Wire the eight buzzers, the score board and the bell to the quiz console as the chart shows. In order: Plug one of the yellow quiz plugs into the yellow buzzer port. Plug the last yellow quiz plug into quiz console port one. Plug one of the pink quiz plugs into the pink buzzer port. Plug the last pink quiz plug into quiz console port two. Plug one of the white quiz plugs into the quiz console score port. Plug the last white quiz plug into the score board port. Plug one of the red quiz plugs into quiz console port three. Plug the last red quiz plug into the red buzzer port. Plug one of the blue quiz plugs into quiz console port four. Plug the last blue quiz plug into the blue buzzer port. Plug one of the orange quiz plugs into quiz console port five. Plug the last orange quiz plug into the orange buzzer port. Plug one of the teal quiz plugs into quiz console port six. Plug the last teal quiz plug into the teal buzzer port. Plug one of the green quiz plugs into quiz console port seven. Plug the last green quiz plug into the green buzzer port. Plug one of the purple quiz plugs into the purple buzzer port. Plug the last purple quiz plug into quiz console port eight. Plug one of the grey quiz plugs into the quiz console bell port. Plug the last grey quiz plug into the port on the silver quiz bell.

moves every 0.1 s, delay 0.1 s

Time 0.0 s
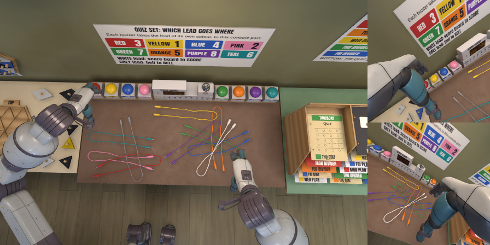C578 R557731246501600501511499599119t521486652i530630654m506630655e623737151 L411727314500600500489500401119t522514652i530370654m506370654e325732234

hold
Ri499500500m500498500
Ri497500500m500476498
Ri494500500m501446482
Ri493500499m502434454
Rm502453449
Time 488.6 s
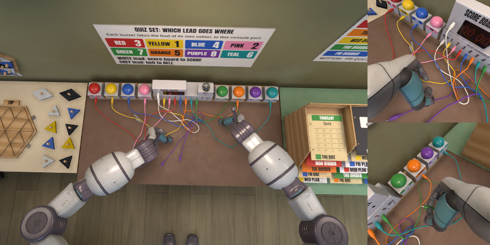C578 R557781313438575525578556527000t524543634i527567636m509556579e625707194 L485789293565576507565450444010t524464633i526420635m509445593e381713201

R503510507496511512500
R503514510497510511500
R502518512499507507500t501509496i502491495
R501519512500504504500t501510495i502490494
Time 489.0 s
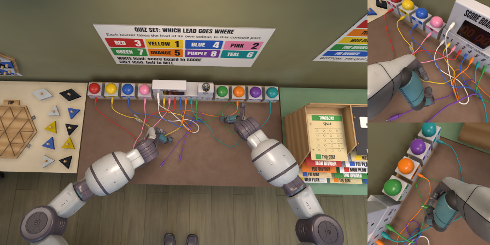C578 R558787318431566531572568514000t524543634i528567636m509556579e623712194 L485790292565576507565450444010t524464633i526420635m509445593e381713201

R500512508
hold
Rt501507497i502493496
Rt501505498i501495497m500500499
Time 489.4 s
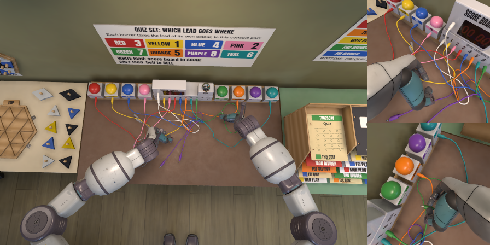C578 R558789319431565532571569513000t524543634i528567636m509556579e621714195 L485790293565576507565450444010t524464633i526420635m509445593e381713201

hold
hold
R499500502500503499500m500500501
R499499504500506497500
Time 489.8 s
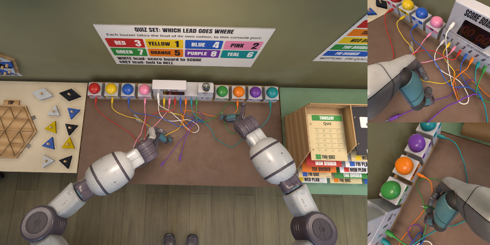C578 R558789319432565533572569512000t524543634i527567636m509556578e621714195 L485790293565576507565450444010t524464633i526420635m509445593e381713201

R498498506499510495500
R498498508499512493500
R497500511499513493500i501494497
R497504514499512493500t501506497e477495517
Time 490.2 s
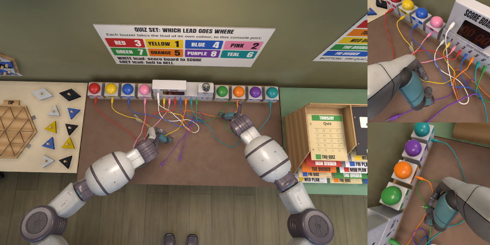C578 R557789324444571542578562498000t524543634i527567636m509556579e615712199 L485790292565576507565450444010t524464633i526420635m509445593e381713201

R498509517499510495500t501507497i502492496
R498512519499507496500t501506497i502493496m500500499
R499514517t501505498i501494497
R499512514500502499500t500506497i500493496
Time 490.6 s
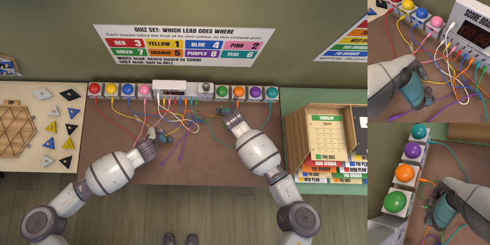C578 R557794331451574546580559491000t524543634i528567636m509556578e605713205 L485790293565576507565450444010t524464633i526420635m509445593e381713201

R501507508t501507497i501493496
R500502503t501508496i502492495
Rt501505498i501494497
Ri500495497
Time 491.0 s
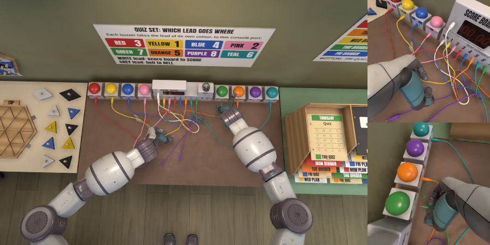C578 R557795332451574546580559491000t524543634i528567636m509556578e602714206 L485789293565576507565450444010t524464633i526420635m509445593e381713201

hold
Ri501495497
Rm500500501
R500500501499500500500
R500499503497501500500
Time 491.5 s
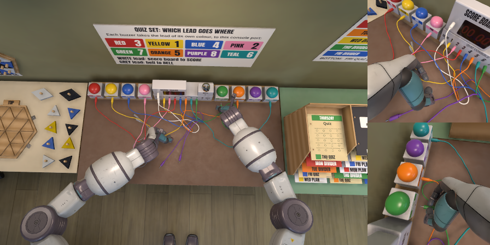C578 R557795332451574546580559490000t524542634i527567636m509556579e602714206 L485790293565576507565450444010t524464633i526420635m509445593e381713201

R499499505497502500500
R498499506
R499500506
R501499506
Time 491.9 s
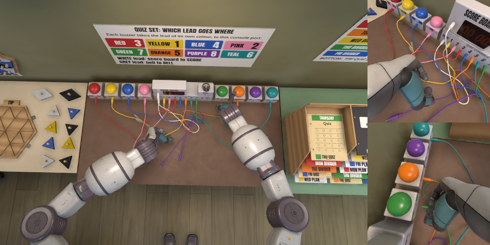C578 R557795334452576545580558487000t524542634i527567636m509556579e597714208 L485790293565576507565450444010t524464633i526420635m509445593e381713201

R500499506
R500500505
R500500505
R501500505
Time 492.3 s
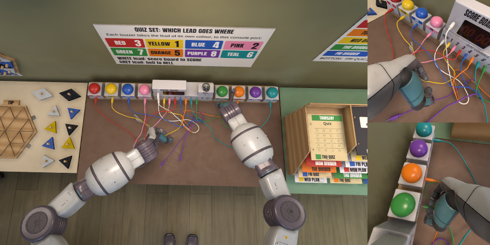C578 R557795336452576545580558487000t524543634i527567636m509556579e595714209 L485790292565576507565450444010t524464633i526420635m509445593e381713201

hold
Rt501506498i502493496
hold
Rt501507497i501492495
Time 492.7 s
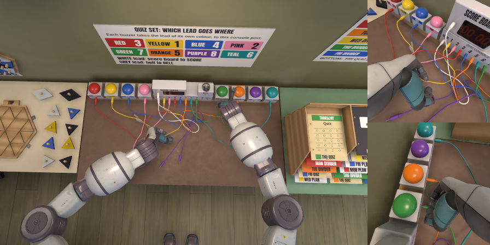C578 R557795337452576545580558487000t523543634i528567636m509556579e594714210 L485789292565576507565450444010t524464633i526420635m509445593e381713201

R499500502t501508497i501491495
Rt502509496i502490494
Rt502510496
Rt502512495i502488493
